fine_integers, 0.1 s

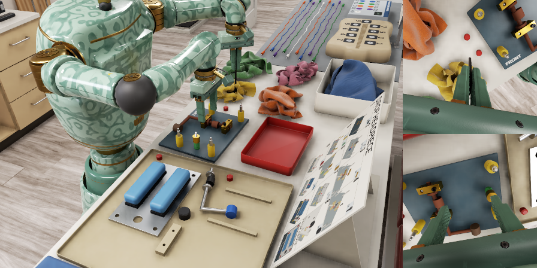R 436 -12 129, 0 0 -100, -6 -100 0, 64. L 437 218 183, -1 0 -100, -81 -59 1, 4. Base. Camera 881 -894 737, -39 72 -57, 90 44 -6
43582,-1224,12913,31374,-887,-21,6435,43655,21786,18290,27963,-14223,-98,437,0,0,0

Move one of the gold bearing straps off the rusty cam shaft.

45096,4517,11161,31456,-882,89,6435,42893,26759,18133,27941,-14312,-219,11,-1,18,2
